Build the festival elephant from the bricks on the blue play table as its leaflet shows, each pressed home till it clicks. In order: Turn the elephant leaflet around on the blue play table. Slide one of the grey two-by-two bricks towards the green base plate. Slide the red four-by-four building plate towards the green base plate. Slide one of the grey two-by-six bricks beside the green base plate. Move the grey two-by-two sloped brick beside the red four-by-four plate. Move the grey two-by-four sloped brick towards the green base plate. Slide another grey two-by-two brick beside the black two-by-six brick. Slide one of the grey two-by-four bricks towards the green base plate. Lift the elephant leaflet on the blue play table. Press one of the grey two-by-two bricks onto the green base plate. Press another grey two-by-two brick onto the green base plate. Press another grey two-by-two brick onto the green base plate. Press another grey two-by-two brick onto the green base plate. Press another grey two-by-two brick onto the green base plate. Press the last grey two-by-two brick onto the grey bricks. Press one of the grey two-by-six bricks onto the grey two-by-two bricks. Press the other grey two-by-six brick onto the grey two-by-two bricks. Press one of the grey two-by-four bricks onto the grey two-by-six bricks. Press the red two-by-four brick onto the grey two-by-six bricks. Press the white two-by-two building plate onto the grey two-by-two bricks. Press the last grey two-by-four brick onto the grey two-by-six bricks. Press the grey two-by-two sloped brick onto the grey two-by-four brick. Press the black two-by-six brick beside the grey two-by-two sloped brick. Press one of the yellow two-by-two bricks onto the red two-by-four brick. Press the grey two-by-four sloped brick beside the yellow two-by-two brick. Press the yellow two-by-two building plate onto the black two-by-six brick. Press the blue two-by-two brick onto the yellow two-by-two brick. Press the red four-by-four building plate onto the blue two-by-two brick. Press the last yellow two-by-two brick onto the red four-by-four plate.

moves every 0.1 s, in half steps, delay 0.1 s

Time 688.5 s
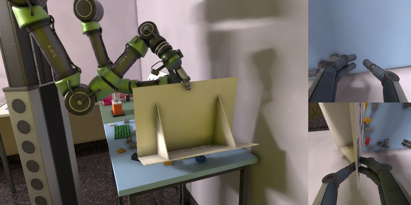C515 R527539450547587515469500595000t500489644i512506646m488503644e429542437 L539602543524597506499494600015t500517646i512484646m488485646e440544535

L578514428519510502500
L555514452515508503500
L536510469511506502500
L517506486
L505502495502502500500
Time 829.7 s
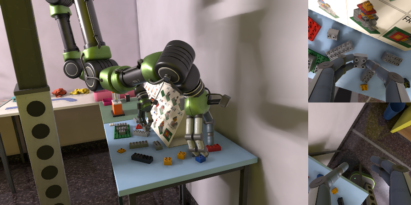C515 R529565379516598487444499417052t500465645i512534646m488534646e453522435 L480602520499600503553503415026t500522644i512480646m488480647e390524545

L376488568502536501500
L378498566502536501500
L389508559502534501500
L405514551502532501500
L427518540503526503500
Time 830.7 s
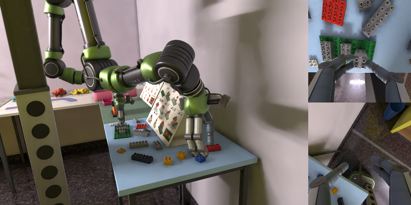C515 R529565379516598487444499417052t500465645i512534646m488534646e453522435 L446603538499600505517505402026t500522644i512480646m488480647e362522543

hold
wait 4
L494512501
L492522502
L492530502
L497530503
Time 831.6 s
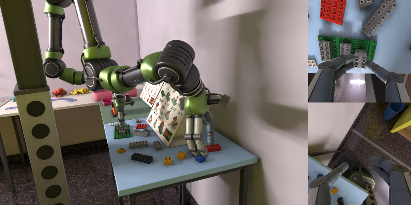C515 R529565379516598487444499417052t500465645i512534646m488534646e453522435 L446606538498600505517505402026t500522644i512480646m488480647e362522543

L497524503500502498500
L496516501
L498508500
hold
hold
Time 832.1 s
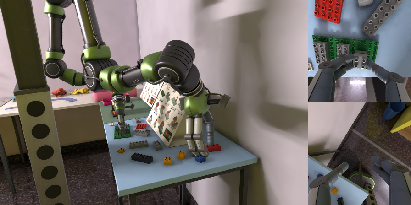C515 R529565379516598487444499417052t500465645i512534646m488534646e453522435 L446610539499600505516505401026t500522644i512480646m488480647e363522543

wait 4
L496506501
L496514501500498500500
L496520501
L496522501502500501500
L496520501
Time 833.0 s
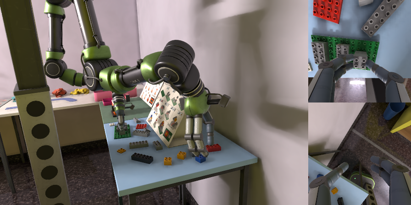C515 R529565378516598487444499417052t500465645i512534646m488534646e453521435 L445611539499600505517505402025t500522644i512480646m488480646e364522544

hold
hold
hold
L496504501498500500500t500482493i500515495m500515495
L497496503t500494499i500505499m500505499
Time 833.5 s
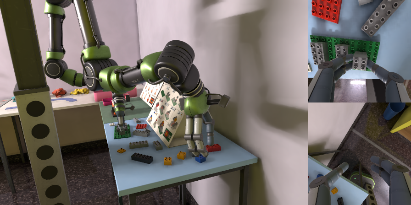C515 R529565378516598487444499417052t500465645i512534646m488534646e453522435 L445612539499600506516506402025t500522644i512479646m488480646e364522544

L497494503t500501500i500499500m500499500
Lt500502500i500498500m500498500
L498496500t500503500i500497500m500497500
Lt500503500i500496500m500496500
L498498500500500498500t500505501i500495500m500495500
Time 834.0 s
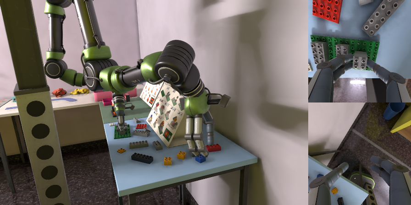C515 R529565379516598487444499417052t500465645i512534646m488534646e453522435 L445611539499600505516505401032t500525644i512476647m488476647e364522544

Lt500503501
Lt500502501i500497500m500497500
Lt500501500
L498500500t500501500
R499496502 L498498500t500504500i500496500m500496500
R499486513500494502500 L498490500t500512500i500488500m500488500
R500474527499486504500 L498478500t500520500i500480500m500480500
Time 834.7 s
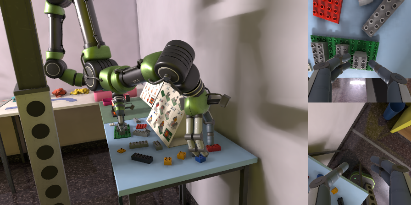C515 R529565379516598487444499417052t500465645i512534646m488534646e453522435 L445611539499600505516505401045t500531645i512470647m488470647e363522544

R501464557499480506500 L498462500t500518500i500482500m500482500
R502462588499476506500 L499448504500498500500t500511500
R501468625500476508500 L510436516500490500500
R499474652502476508500 L522424534500482500500
R496484667502478508500 L532408556500470498500
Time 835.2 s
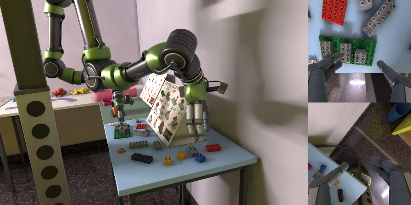C515 R530558395513599489457496410052t500465645i512534646m488534646e450523441 L446601540499600505519505402083t500551646i512450647m488450647e361522543

R495490672501478506500 L534390574500462498500
R491498671501480506500 L525380591499456496500
R486502670503480505500 L515378597501454496500
R482510669503482505500 L498382605503452493500
R480514667503482503500 L484386608503452493500
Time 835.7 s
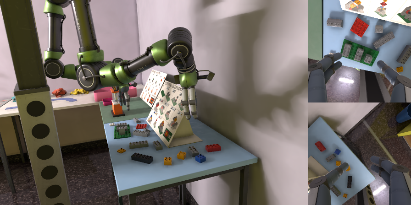C515 R528557432510599491472494404052t500465645i512534646m488534646e439524450 L452577557500600504547504412084t500551646i512450647m488450647e364522538

R473522665503482503500 L471394614504452491500
R468528663503482503500 L459400614506452490500
R461536659503482505500 L447408617508452490500
R454542656503482505500 L439416617510452489500
R442552649505482505500 L431424617514452489500
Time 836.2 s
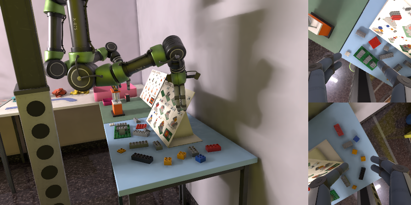C515 R522562467507599492485493401052t500465645i512534646m488534646e431524450 L445555582506600508575501434084t500551646i512450647m488450647e369522532

R435562643505482505500 L425430616514452491500
R421574627505480505500 L418436616515452492500
R410584614503480505500 L414442617511452495500
R396596590503480505500 L408448618508450498500
R386604568505480505500 L405452621504450499500
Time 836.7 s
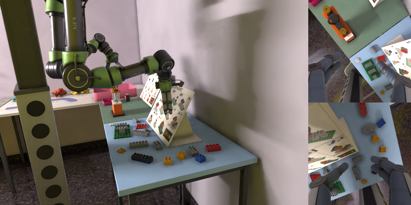C515 R509575493504600494498494400052t500465645i512534646m488534646e427523446 L431542605508598518592499462084t500551646i512450647m488450647e375523531

R377610537505480505500 L401458622502448500500
R374612513505482503500 L401464622501448498500
R383602492505486503500 L397470621500446498500
R399586481505488503500 L397476621499444496500
R425564477502492501500 L397482621493440496500
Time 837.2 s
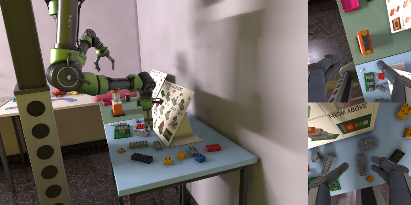C515 R483598502501600497512496401052t500465645i512534646m488534646e418521435 L410533631502598521600498499084t500551646i512450647m488450647e383524546

R446546478502494501500 L401490620485438495500
R468526487 L413496611476438495500
R486512493 L430504596472444496500
L453508573476454495500
L469508550483464498500
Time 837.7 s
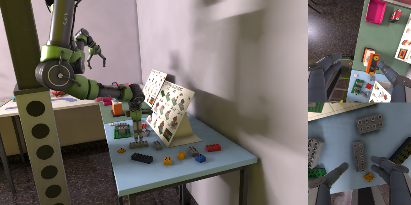C515 R472608499501600498517498401052t500465645i512534646m488534646e414519430 L390531655499600508590497543084t500551646i512450647m488450647e381521570

L484504526491478498500
hold
hold
hold
hold
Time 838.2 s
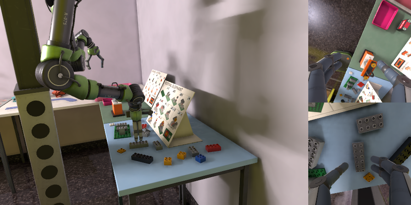C515 R472608498500600498517498401052t500465645i512534646m488534646e414519430 L385532662500600500582500557084t500551646i512450647m488450647e379519577

hold
hold
L501498496
R501502496
hold
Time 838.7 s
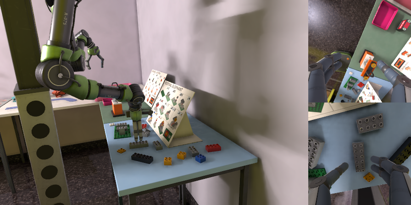C515 R472608499500600498517498401052t500465645i512534646m488534646e414519430 L386532662500600500582500557084t500551646i512450647m488450647e379519577

L501498496
hold
hold
hold
R500522498t500505500i500495500m500495500
R498542500498498500500
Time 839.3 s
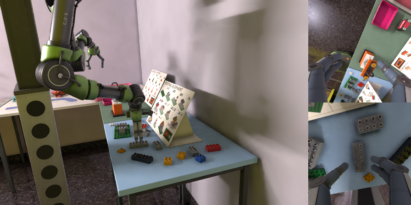C515 R472608498501600498517498401052t500465645i512534646m488534646e414519430 L386532661500600500582500557084t500551646i512450647m488450647e379519577

R498552500t500505500i500495500
R500542500t500505500i500495500m500495500
R500526498t500505500i500495500m500495500
Rt500505500i500495500m500495500
Rt500505500i500495500m500495500
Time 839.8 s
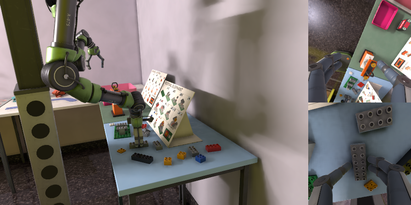C515 R472617499500600497518497402034t500474645i512525647m488526646e418520433 L386532661500600500582500557084t500551646i512450647m488450647e379519577

Rt500505500i500495500m500495500
Rt500505500i500495500m500495500
Rt500501500i500499500m500499500
Rt500509497i500493498m500493498
Rt500519492i500486495m500486495
Rt500525488i500480492m500481492
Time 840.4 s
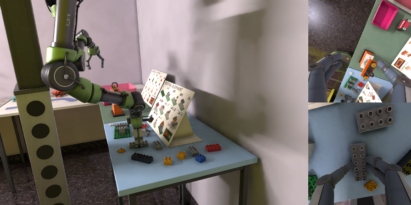C515 R472617499500600497517497402028t500477646i512522647m488522647e418520433 L386532661500600500582500557084t500551646i512450647m488450647e379519577

Rt500524490m500481493
Ri500479492m500480492
Rm500480493
hold
R500498498
R500490498
R500478498
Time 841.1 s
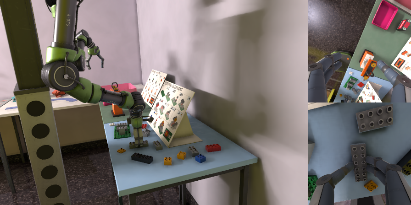C515 R472616499500600497517497402025t500479644i512522646m488522646e417520433 L386532661500600500582500557084t500551646i512450647m488450647e379519577

R500462498
R500448498500498500500
R495438505500482500500
R492432516500462500500
R480430546501440498500
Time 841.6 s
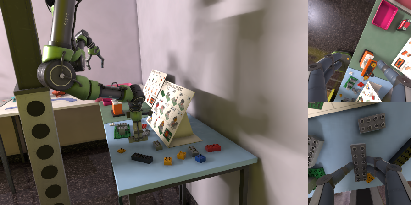C515 R472607499501600497522497403025t500479644i512522646m488522646e415519431 L386532661500600500582500557084t500551646i512450647m488450647e379519577

R470430573501426498500
R456440601500422500500
R449452617500424500500
R444470628500426500500
R441482635500428500500
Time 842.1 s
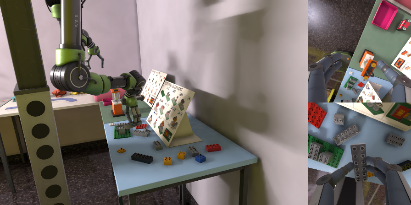C515 R464594518504600498569496427025t500479644i512522646m488522646e426522433 L386532661500600500582500557084t500551646i512450647m488450647e379519577

R440494637500428500500
R440504637500428500500
R442518629500426500500
R447528617498424500500
R458536592498428500500
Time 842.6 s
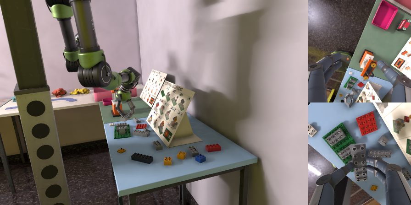C515 R452595547505600500596495474025t500479644i512522646m488522646e440524457 L386532662500600500582500557084t500551646i512450647m488450647e379519577

R470538565500436500500
R483536535500450500500
R491530514500462500500
R497518503500478498500
hold
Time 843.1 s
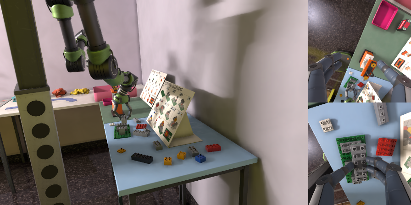C515 R447603558506600501599494515025t500479644i512522646m488522646e444519479 L386532662500600500582500557084t500551646i512450647m488450647e379519576

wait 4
Rt500522491m500479492
hold
hold
hold
R498512500500500502500
R496524501500502502500
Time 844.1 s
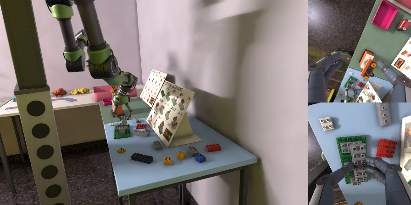C515 R447604559506600501598494517025t500479644i512522646m488522646e444519481 L386532661500600500582500557084t500551646i512450647m488450647e379519576

R496532501
R498530499
R498522499
R499514496
R500506498
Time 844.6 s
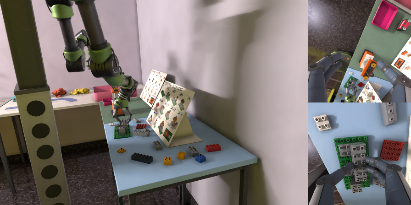C515 R446609559505600501599495516025t500479644i512522646m488522646e445518483 L386532662500600500582500557084t500551646i512450647m488450647e379519576

hold
hold
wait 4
R499508496
R499518494501500498500
R498526492
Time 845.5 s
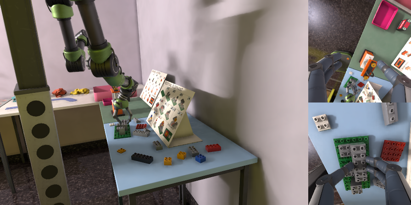C515 R446610559506600501599494516025t500479644i512522646m488522646e445518484 L386532661500600500582500557084t500551646i512450647m488450647e379519576

R498530492501500496500
R498526492
Rt500521492i500479492
R498514492
Rt500523490i500480493m500481493
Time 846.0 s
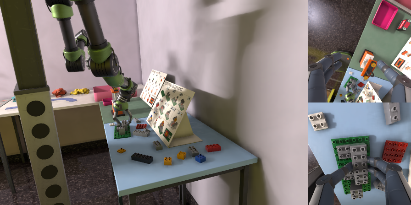C515 R446613559507600502598492516025t500479644i512522646m488522646e445517485 L386532661500600500582500557084t500551646i512450647m488450647e379519576

hold
R498510492t500517493i500485495m500485495
R501502494499500502500t500506499i500494499m500494499
R501494496t500499500i500499500m500499500
R501494496t500497500i500501500m500501500
R499494496t500497500i500502500m500502500
Rt500496500i500504500m500504500
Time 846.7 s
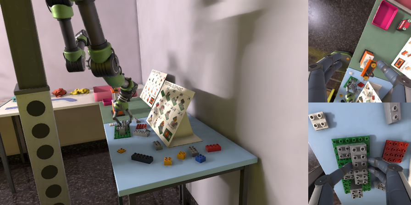C515 R446612559506600501599494516031t500476644i512524647m488524646e445518484 L386532662500600500582500557084t500551646i512450647m488450647e379519576

Rt500495501i500504500m500504500
Rt500495501i500504500
Rm500502500
hold
Rm500501500
hold
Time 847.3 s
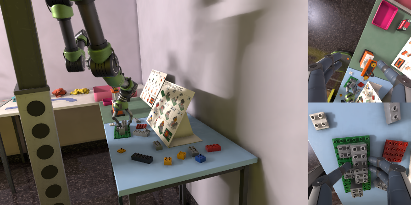C515 R446612559506600501599494516041t500471645i512529647m488528646e445518484 L386532661500600500582500557084t500551646i512450647m488450647e379519576

Rt500495500i500504500m500505500
R499490496t500487500i500512500m500513500
R499478496t500479500i500520500m500520500
R500460498t500475500i500525500m500525500
R500448498t500474500i500527500m500524500
R501448496500506502500m500519500
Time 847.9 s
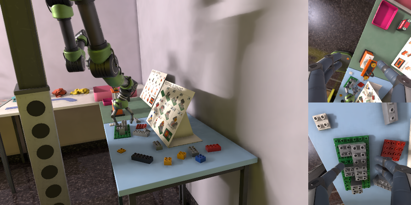C515 R446608559506600501598494516088t500447646i512552647m488552647e444519481 L386532661500600500582500557084t500551646i512450647m488450647e379519576

R504454493500512502500
R513456487500520502500
R524456478500526502500
R536458469500530502500
R546464458500532502500
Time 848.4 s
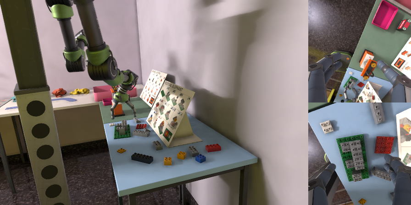C515 R448599557505600501600495506115t500433645i512566647m488566647e444520476 L386532661500600500582500557084t500551646i512450647m488450647e379519576

R551474453500530502500
R556484450500530502500
R558496449500530502500
R558504449500530502500
R556514450500530502500
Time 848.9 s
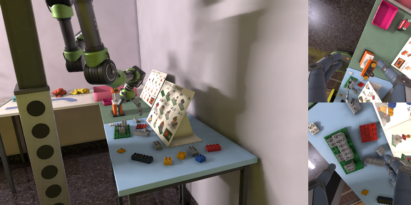C515 R459593548503600500599497483115t500433645i512566647m488566647e444523465 L386532661500600500582500557084t500551646i512450647m488450647e379519576

R554524450500530502500
R549536454500530502500
R544546461500530500500
R532550470500526500500
R522550478500524500500
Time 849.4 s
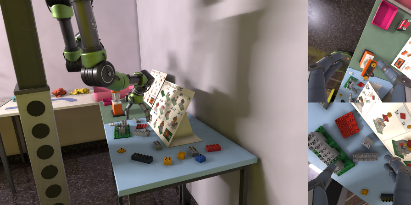C515 R470599538501600500592499461115t500433645i512566647m488566647e443524459 L386532661500600500582500557084t500551646i512450647m488450647e379519577

R511540487500518500500
R504530493500512500500
R501516496500506500500
R500508498
hold
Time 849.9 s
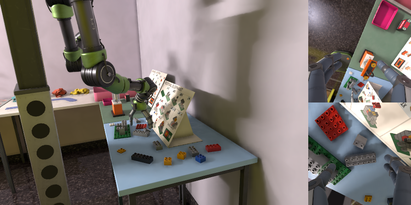C515 R473608536501600500587499450115t500433645i512566647m488566647e443524458 L386532661500600500582500557084t500551646i512450647m488450647e379519577

hold
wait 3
R499522496t500505500i500496500m500496500
R501542494
R501552494t500505500m500496500
R501542498500502500500t500505500i500497500m500496500
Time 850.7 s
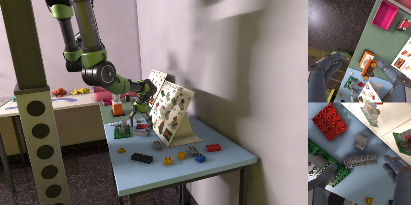C515 R473611536501600500586499450109t500437646i512563647m488563647e444523460 L386532661500600500582500557084t500551646i512450647m488450647e379519577

R500526498t500505500i500496500
Rt500505500m500496500
Rt500505500i500496500m500496500
Rt500505500i500496500
Rt500505500m500496500
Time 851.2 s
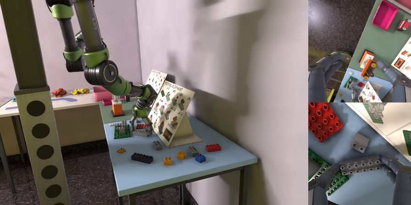C515 R473617535501600499586499449095t500445645i512557647m488557647e445523462 L386532661500600500582500557084t500551646i512450647m488450647e379519577

Rt500500501i500496500m500501500
Rt500499500i500496500
Rt500507500i500497500m500496500
Rt500519500i500490501m500487501
R500498498t500529498i500482501m500479501
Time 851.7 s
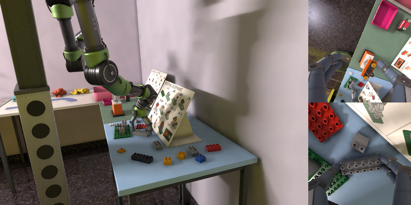C515 R474617535501600499586499449092t500446645i512555647m488557647e445523462 L386532661500600500582500557084t500551646i512450647m488450647e379519577

Rt500530497i500478500m500477500
Ri500476500m500475500
hold
R500498498
R500490498
R500478498
R500460498
R500448498502496500500
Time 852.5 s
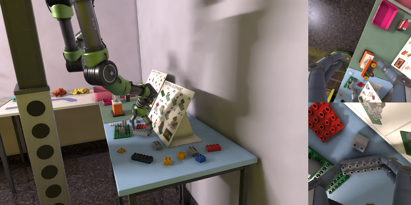C515 R474615536501600499586499449090t500449645i512555647m488557647e445523461 L386532661500600500582500557084t500551646i512450647m488450647e379519577

R496442499505478497500
R490440500512456491500
R477438507517430486500
R462436515520414481500
R445440527521402477500
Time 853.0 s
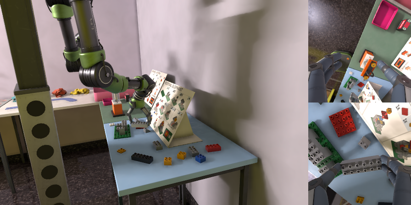C515 R472602537506600508597496475090t500449645i512555647m488557647e442524457 L386532661500600500582500557084t500551646i512450647m488450647e379519577

R430450535519398477500
R418462544517396477500
R411474548513394478500
R407488551508394480500
R407502551503394479500
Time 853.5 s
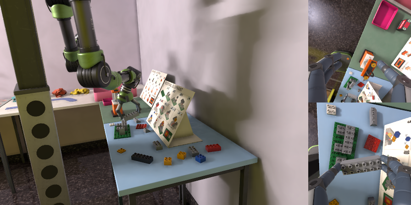C515 R454593547508595529581477554090t500449645i512555647m488557647e440524458 L386532661500600500582500557084t500551646i512450647m488450647e379519577

R413516549499394480500
R422528543495394481500
R438538535486398483500
R455542527472408484500
R473536517464430488500
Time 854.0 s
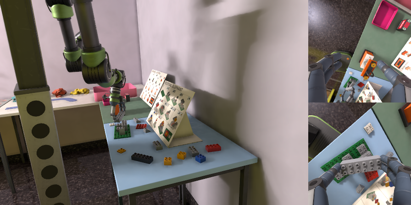C515 R438599556500597525517475595090t500449645i512555647m488557647e439521475 L386532661500600500582500557084t500551646i512450647m488450647e379519576

R486524509461452493500
R495514503469474497500
R498506500477486499500
R499502496487494499500
hold
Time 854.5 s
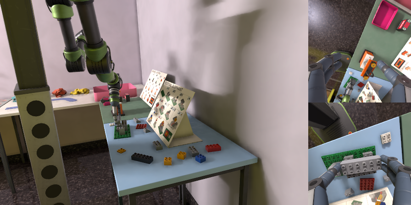C515 R436603558500600504493496600090t500449645i512555647m488557647e437515491 L386532662500600500582500557084t500551646i512450647m488450647e379519576

hold
R500498498500500500500
hold
hold
R500500498
